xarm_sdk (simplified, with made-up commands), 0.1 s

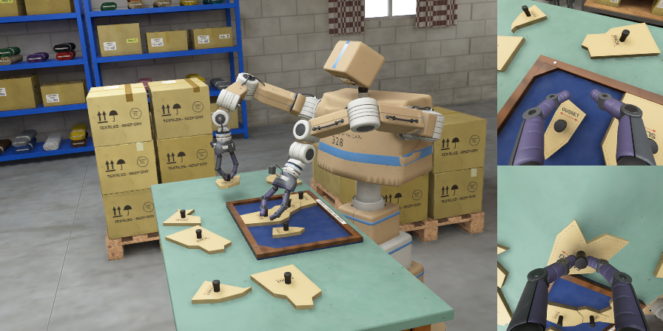R 443 -341 912, 0 5 -100, -100 -1 0, 11, tips 0 -13 146, 0 15 146. L 571 58 897, 68 0 -73, 0 -100 0, 31, tips 0 24 146, 0 -23 147. Base. Camera 1529 1257 1508, -57 -77 -28, -79 61 -7
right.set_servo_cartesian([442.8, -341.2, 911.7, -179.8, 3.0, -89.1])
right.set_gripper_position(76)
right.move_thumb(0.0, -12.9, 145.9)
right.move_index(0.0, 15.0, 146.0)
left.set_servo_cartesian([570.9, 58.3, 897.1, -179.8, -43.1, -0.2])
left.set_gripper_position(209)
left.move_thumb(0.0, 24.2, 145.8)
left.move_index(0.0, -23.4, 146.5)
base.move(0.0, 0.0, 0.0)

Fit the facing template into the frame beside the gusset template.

right.set_servo_cartesian([446.4, -317.3, 912.0, -179.7, 3.6, -98.6])
right.set_gripper_position(0)
right.move_thumb(0.0, -4.9, 142.9)
right.move_index(0.0, 3.8, 141.9)
left.set_servo_cartesian([570.9, 58.2, 897.2, -179.8, -43.1, -0.2])
left.set_gripper_position(211)
left.move_thumb(0.0, 24.3, 145.8)
left.move_index(0.0, -23.5, 146.5)
